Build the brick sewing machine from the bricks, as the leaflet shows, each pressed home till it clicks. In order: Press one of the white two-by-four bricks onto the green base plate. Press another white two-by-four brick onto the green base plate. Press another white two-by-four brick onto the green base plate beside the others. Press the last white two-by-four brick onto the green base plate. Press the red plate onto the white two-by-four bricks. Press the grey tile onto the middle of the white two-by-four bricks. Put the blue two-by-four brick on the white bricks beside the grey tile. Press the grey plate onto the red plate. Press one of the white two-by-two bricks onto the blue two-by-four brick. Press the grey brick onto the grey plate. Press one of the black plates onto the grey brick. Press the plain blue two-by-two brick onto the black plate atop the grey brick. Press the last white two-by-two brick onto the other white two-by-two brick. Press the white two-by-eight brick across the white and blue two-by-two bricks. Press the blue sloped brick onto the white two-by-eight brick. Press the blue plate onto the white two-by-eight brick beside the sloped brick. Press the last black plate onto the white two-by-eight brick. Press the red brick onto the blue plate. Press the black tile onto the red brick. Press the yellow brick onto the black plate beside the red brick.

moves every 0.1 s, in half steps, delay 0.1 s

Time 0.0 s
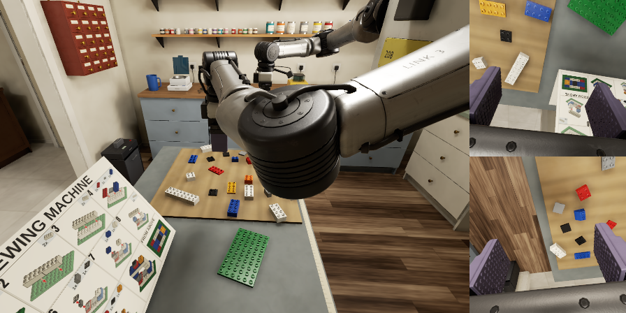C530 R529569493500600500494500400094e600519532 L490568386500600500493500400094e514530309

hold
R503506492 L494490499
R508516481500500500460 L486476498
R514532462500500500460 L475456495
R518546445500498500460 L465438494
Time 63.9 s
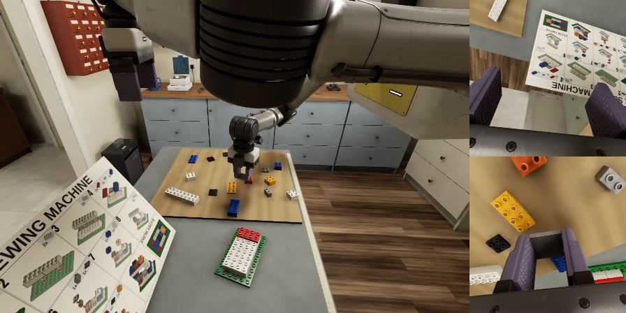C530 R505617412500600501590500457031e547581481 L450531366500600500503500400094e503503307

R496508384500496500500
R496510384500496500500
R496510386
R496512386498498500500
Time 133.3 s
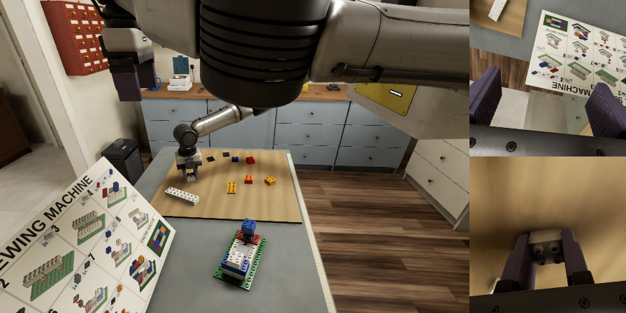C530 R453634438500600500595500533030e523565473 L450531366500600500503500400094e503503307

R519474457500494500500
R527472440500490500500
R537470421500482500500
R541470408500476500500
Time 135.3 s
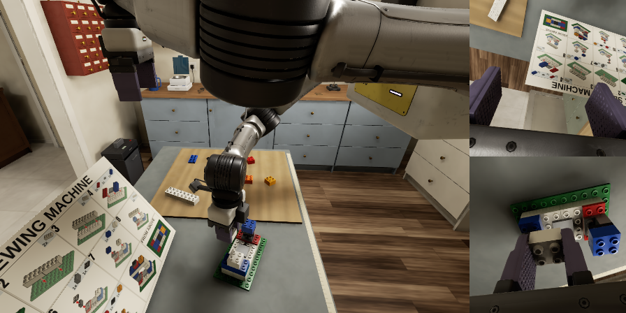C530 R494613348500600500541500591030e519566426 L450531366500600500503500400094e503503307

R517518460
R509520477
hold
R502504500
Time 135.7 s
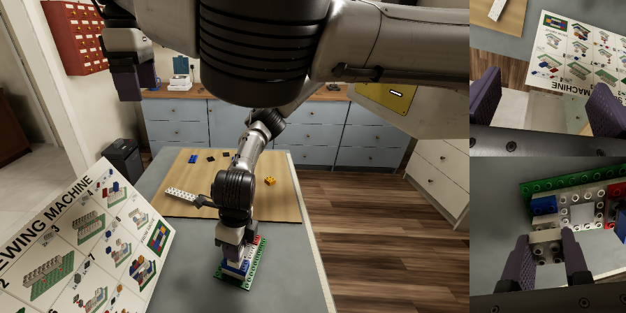C530 R498617339500600500538500592030e522567417 L450531366500600500503500400094e503503307

hold
hold
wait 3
R498508500
R498514500
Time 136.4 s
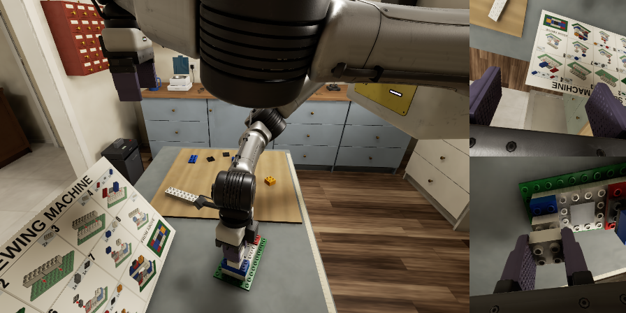C530 R498617339500600500538500592030e522567417 L450531366500600500503500400094e503503307

R500512500
R500506500
R502504500
R504502498
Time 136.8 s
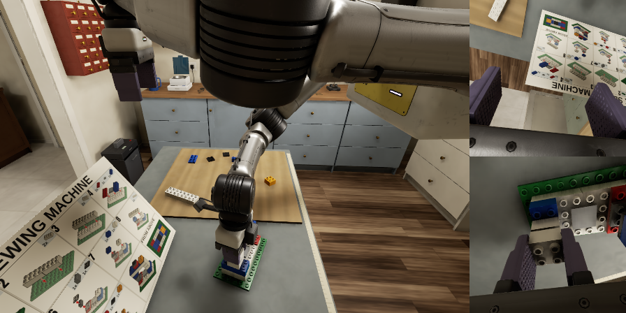C530 R498619339500600500538500592030e522567417 L450531366500600500503500400094e503503307

R502502502
R500502504
R496502502
R496502498
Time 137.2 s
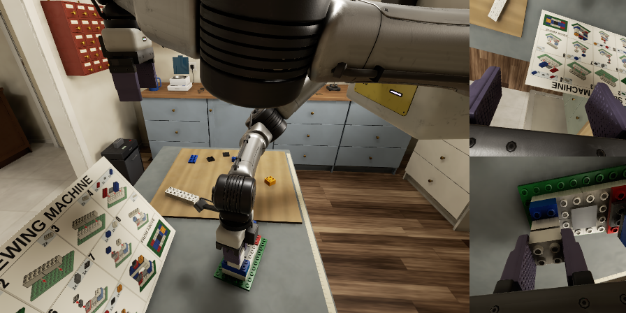C530 R499619339500600500538500593030e522567417 L450531366500600500503500400094e503503307

R500502496
R504500498
R504502500
R500506502
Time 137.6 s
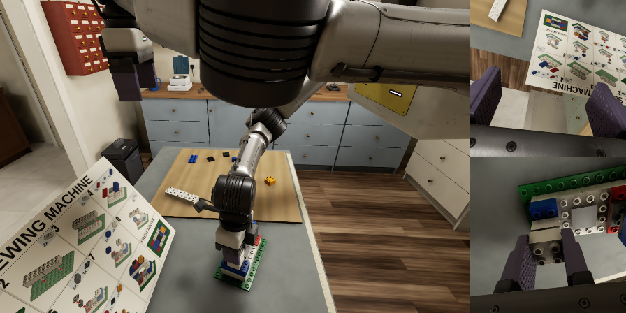C530 R499619339500600500538500592030e522567416 L450531366500600500503500400094e503503307

R498512502
R498516502
hold
hold
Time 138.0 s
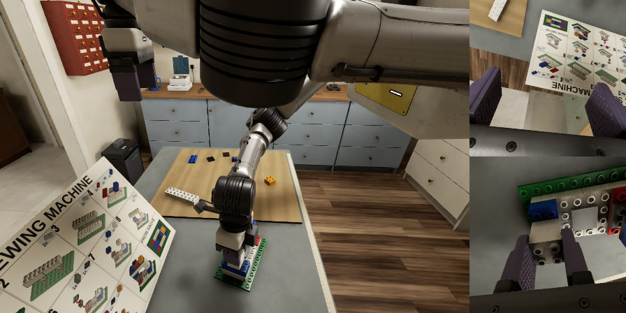C530 R499620338500600500538500593031e523568416 L450531366500600500503500400094e503503307

R500506500
R500502500500500500510
R500500500500500500509
hold
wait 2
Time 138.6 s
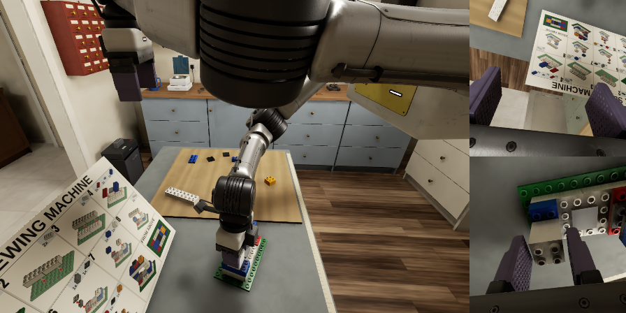C530 R499620338500600500538500593040e523568416 L450531366500600500503500400094e503503307

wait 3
R500482500
R498464502500500500504
R488450516
R478450533
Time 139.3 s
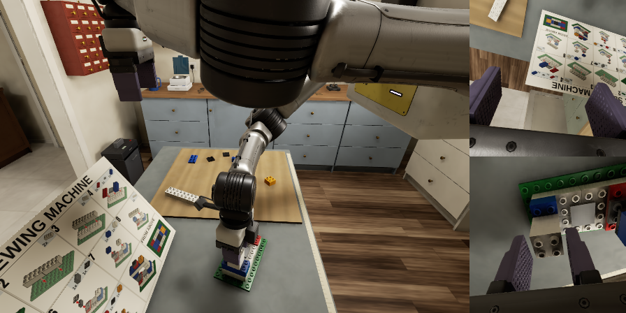C530 R499617339500600500538500593039e522567417 L450531366500600500503500400094e503503307

R459468559
R444492583500502500500
R435506597
R435510597500502500500
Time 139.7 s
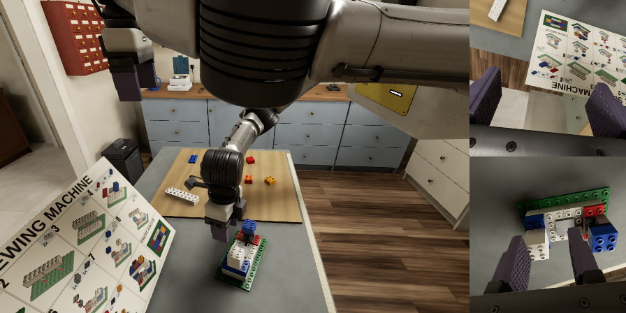C530 R491610350500600500538500592043e517564428 L450531366500600500503500400094e503503307

R435514593500502500500
R435518595500504500500
R435520595
R437520594500502500500
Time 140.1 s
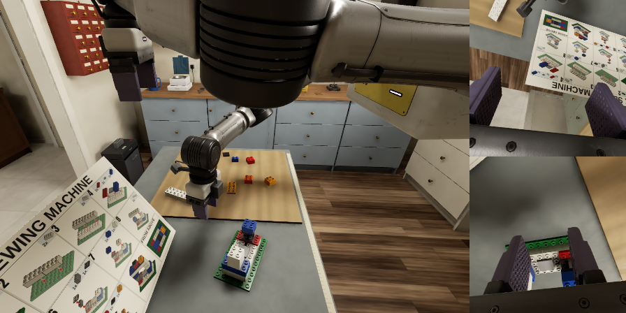C530 R478612368500600500540500592043e515563443 L450531366500600500503500400094e503503307

R437522592500502500500
R437526594500504500500
R438528590
R442528586500502500500
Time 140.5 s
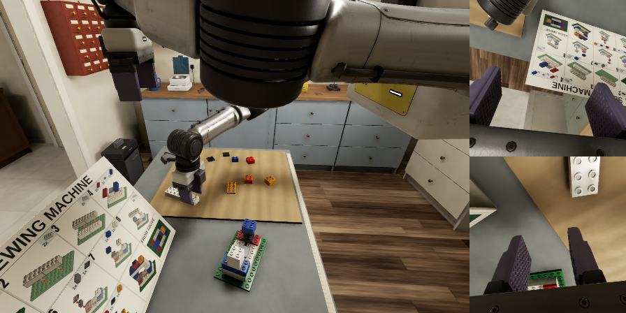C530 R463617390500600500542500591043e514561453 L450531366500600500503500400094e503503307

R450528573
R461528557
R474524537500502502500
R485520522
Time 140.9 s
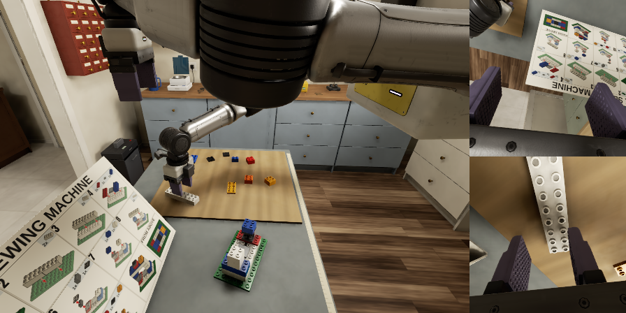C530 R453623405501600500543500590043e514560456 L450531366500600500503500400094e503503307

R493512511
R498506502
hold
hold
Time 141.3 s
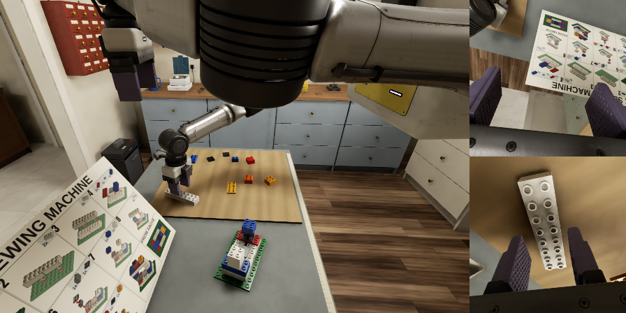C530 R450626409500600500543500590043e514560456 L450531366500600500503500400094e503503307

R502508500
R500518500
R500528500
R500530498
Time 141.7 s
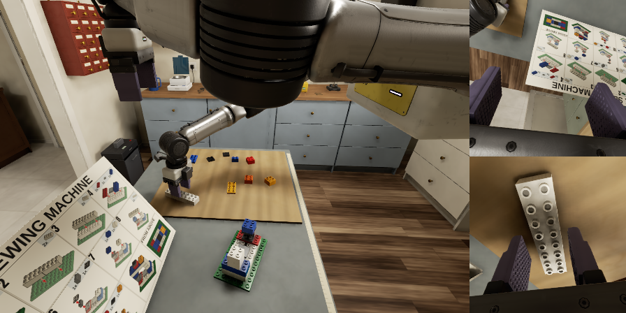C530 R450629409500600500543500590043e514561455 L450531366500600500503500400094e503503307

R500526500
R500518500
R500510500
hold
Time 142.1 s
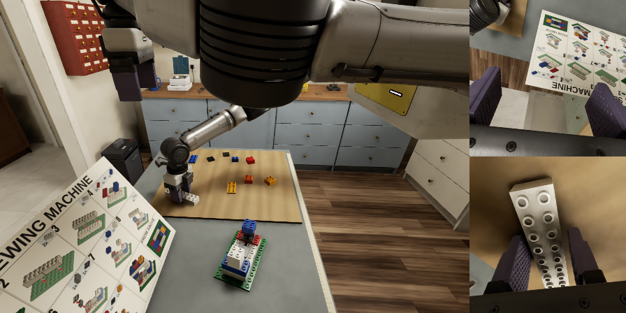C530 R450634409500600500543500590043e515562452 L450531366500600500503500400094e503503307

hold
R500500500500498500460
R500500500500498500460
R500500500500500500460
hold
